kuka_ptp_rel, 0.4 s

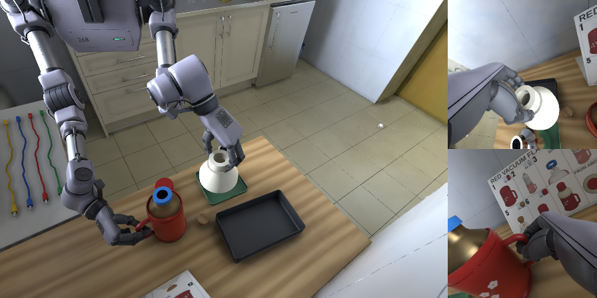R joints 49 -18 35 51 -36 4, 712 116 88, 3 91 -42, 100 -4 -1, 0, tips 15 45 122, 21 52 125, 5 47 124, -12 43 56, -28 40 51. L joints 53 0 80 -26 -104 32, 643 340 298, 0 0 -100, -71 -71 0, 49, tips 15 -14 124, 23 -79 125, 5 -78 125, -12 -43 56, -28 -40 51. Torso joints 381. Base. Camera 1031 241 776, -65 18 -74, 19 98 7

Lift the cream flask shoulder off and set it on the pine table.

R: PTP_REL {A1 -0.09, A2 0.00, A3 0.16, A4 -0.10, A5 -0.06, A6 0.09}
L: PTP_REL {A1 -5.22, A2 12.88, A3 3.60, A4 12.73, A5 1.85, A6 -0.51}
L: GRIP(34.6)
